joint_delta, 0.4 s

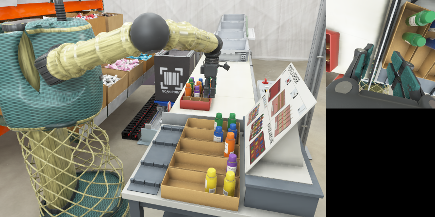R joints 113 35 65 102 -73 -76 76, 744 -102 186, 0 1 -100, -27 -96 -1, 42. Torso joints 569. Base. Camera 522 -1269 631, -1 91 -41, 100 0 -2

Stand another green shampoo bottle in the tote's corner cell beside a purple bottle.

R498559480484485493428500 B500500500
